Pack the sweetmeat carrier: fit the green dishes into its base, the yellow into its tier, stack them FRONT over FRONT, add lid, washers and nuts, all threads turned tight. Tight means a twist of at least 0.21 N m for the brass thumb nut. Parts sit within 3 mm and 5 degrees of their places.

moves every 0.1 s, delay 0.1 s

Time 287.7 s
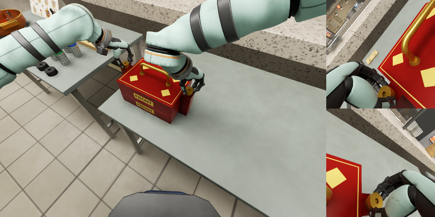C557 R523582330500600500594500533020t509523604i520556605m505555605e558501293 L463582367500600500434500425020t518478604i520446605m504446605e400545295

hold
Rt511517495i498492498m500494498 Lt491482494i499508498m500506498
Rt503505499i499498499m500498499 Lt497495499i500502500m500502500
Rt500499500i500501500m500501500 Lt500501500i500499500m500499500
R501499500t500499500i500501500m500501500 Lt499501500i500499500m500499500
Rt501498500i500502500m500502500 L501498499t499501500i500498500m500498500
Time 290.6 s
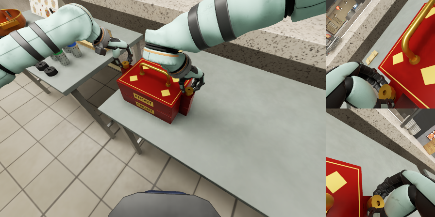C557 R523582331500600500596500527021t513522604i520554605m505557605e556501292 L462582367500600500431500427021t513479604i521444605m506445604e399546294

R502498498500507501500t502516496i499492498m500491497 L502498498500507500500t502476492i497513496m499508497
R502499498500507500500 L501498498500506500500t502475491i497514495m500509496
R501499498500506500500t503518494i499492497m500490496 L501498498500506500500t501475491m500508497
R501498498500506500500t503521493i498491497m499489496 L502498498500507500500
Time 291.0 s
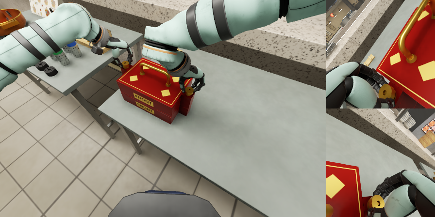C557 R523582331500600500598500519020t512522604i520553605m505557605e556502293 L462582367500600500425500433020t514478605i520444606m505446604e400546294

R501498498500507500500t504522492m499488495 L502498498501507500500
R501499498500507500500i498491497 L502497498501507500500
R502498498500507500500 L502497498500507500500
R502498497500507500500 L502498498500507500500t498476491
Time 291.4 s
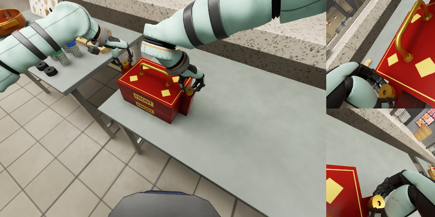C557 R523582331500600500600500509020t510523604i520553605m505557605e555503293 L462582367500600500419500441020t516478605i519444606m504447604e401547295

R502498497500507500500 L502498498500507500500
R502498497500507500500t508521493 L502497498500507501500t496476491
R502498497500507500500 L502497498500507501500
R502498497500507501500 L502498497500507500500t494476491i499516495
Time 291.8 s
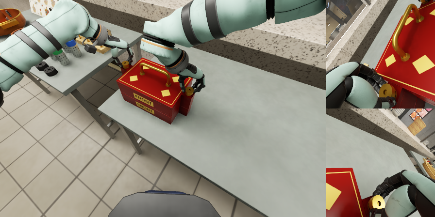C557 R523582331500600500600500500020t509522604i520552605m506557605e554504293 L462582367500600500414500449020t517478604i519443606m504447604e403548296

R501498497500507501500 L502498497500507500500
R501498497500507500500 L502497497500507500500
R501498497500507500500t510522493m499487495 L502497497501507500500t492476491m501506497
R501498496500507500500 L502498498501507500500
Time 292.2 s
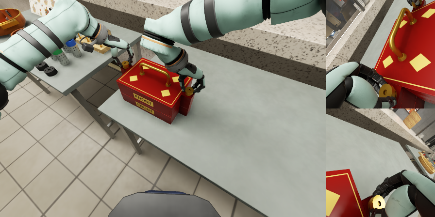C557 R523582331500600500599500489019t508523604i520551605m506558605e553505294 L462582367500600500409500459020t518478604i520443606m504448604e404549296

R502498496500508500500 L502498498500508500500
R502499497500508500500t511522492m498486494 L502497497500508500500t490476491
R501498496500507500500 L503497497500507500500
R501498496
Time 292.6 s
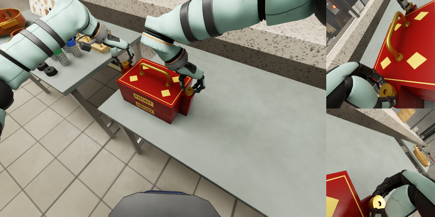C557 R523582331500600500598500481019t509522604i520551604m506558605e553506294 L462582367500600500406500467020t518478604i520443606m504448604e406549297

Lt488475491i499515496m501506498
hold
Rt511522492 L501498499t489475490i499512496
R501498498500500500500 L501498498500500500500
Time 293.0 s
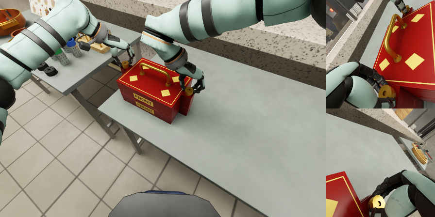C557 R523582331500600500598500478020t510522604i520551605m506558605e552506295 L462582367500600500405500470020t516479605i521446606m505446605e406549298

hold
Lt490475490i498510497m501508497
Rt512522492
R501499499500500500500 L501498498500500500500
hold
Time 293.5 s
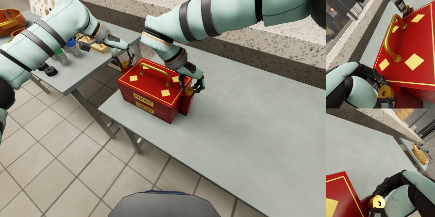C557 R523582331500600500598500479020t511522604i520551605m506558605e552506295 L462582367501600499405500469020t515478605i522446605m505446605e406550298

R501498498
Rt502516494m499486494
Rt493515495i499492497m499487496 L501498499
Rt493507498i499492497m500487496
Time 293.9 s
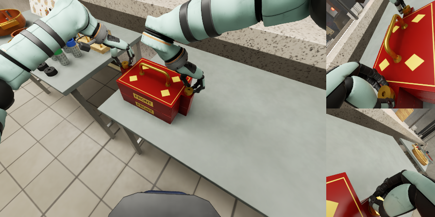C557 R524582332500600500598500479001t523538599i519548604m505555604e552506295 L462582366501600499405500468020t514479605i521446605m505445605e405550298

hold
Rt493507497i499492497m499486495
Rt496507497i499492498m499486495 Lt496482495i498507498m500507498
Rt495501500i499498500m499491497 Lt497493498i499502499m500502499
Rt492487503i501508501m500500499 Lt500501500i500499500m500499500
Rt491479505i502515502m500507500 Lt499501500m500498500
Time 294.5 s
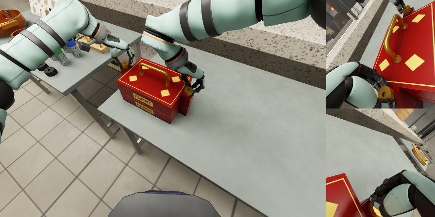C557 R524582332500600500598500479000t523538600i520547604m506555605e552506295 L462582366501600499405500468022t515480605i521446605m506445605e405550298

Rt490478504i501515501m500507500 Lt499501500i501498500m500498500
Rt489476504i499509501m500506500 Lt498501500i500497500m500497500
Rt487474504i499503500m500502500 Lt498504499i500493500m500495500
Rt485471503 Lt497503499i499494500
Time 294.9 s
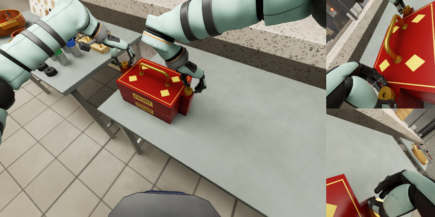C557 R524582332500600501598500478018t522532601i520562606m506562605e552506295 L462582366500600499405500469029t515484605i521442605m506441605e405550298

Rt483469502 Lt497502499
Rt481467501 Lt498499500
Rt480465500 Li499500500
Rt481472497
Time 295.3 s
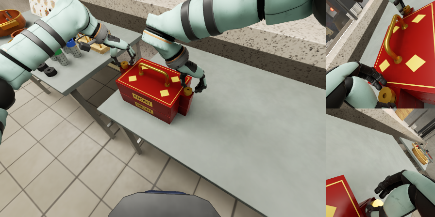C557 R523582331500600500598500479044t507505604i520562605m506562605e552506295 L462582366500600499405500469034t513485604i520438605m506439605e405550298

Rt502505500 Lt500498500
Rt509517502
Rt510518502
hold
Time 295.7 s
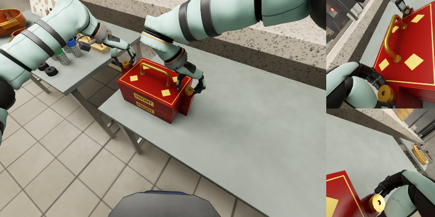C557 R523582331500600500598500479039t508510604i520562605m506562605e552506295 L462582367501600499405500469032t513483604i520439605m506439605e406550298

hold
hold
Rt501501500
hold
hold
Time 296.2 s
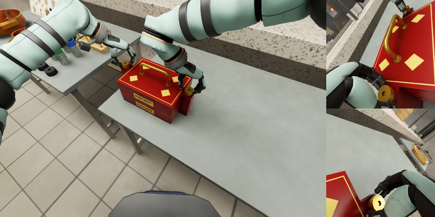C557 R523582331500600500598500479033t512517604i520562605m506562605e552506295 L462582367501600499405500469032t513483604i520439605m506439605e406550298

R501499496500501500500 L501498500501501501500
R501499494500502500500t500502500i500497500m500497500 L500498502501502501500t500498500i500503500m500502500
Rt500505500i500494500m500495500 Lt500495500i500505500m500505500
R501499498m500495500 Li500505500
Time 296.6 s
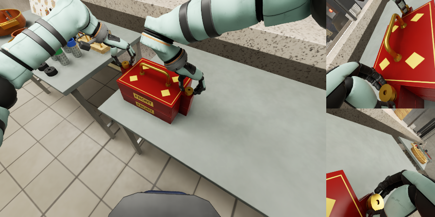C557 R523582330500600500597500477030t513518604i520560605m506560605e552506295 L462582367500600500404500471030t513482604i520440605m506440605e407550299

Rt500499500i500494500m500495500 Lt500501500i500505500m500505500
Rt500499500m500497500 L501498499i500501500m500505500
Rt501511497i499495498m500495498 Lt500501500m500505500
Rt502523494i498491497m499492496 Lm500505500
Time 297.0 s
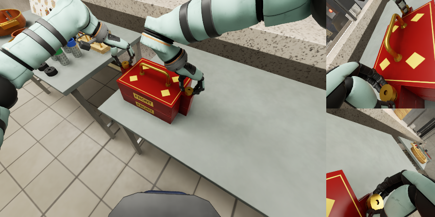C557 R523582330500600500597500477024t513519604i520555606m506556605e552506295 L462582368500600500404500471025t513483605i520443606m506446605e407549299

Rt503530489i498488495m499488494 Lt501494499i500504499m500502499
Lt501485497i499508498m499505497
Ri498486495m500488495 Lt502478494i498512497m499509496
R502498498500501501500 Lt502481495i498511497
R502498498500503501500 L501498498500503501500t502481495i498512497m500510496
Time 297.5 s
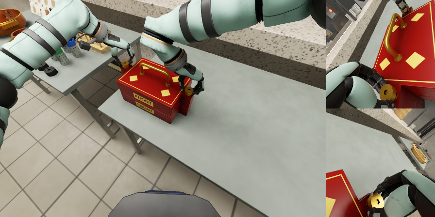C557 R523582330500600500597500477021t513522604i520555605m505556605e552506295 L462582368500600500404500471021t512479604i520444605m505447605e407549299

R501498499500505500500 L501498498501506501500t503479493i498513496m500511495
R501498498500507500500 L501498498501506500500t503476492i498515496m499512495
R501498498500507500500 L501498498500506500500t502481494i499512496m499509496
R501498498500506500500t502525491i498488496 L501498498500507500500
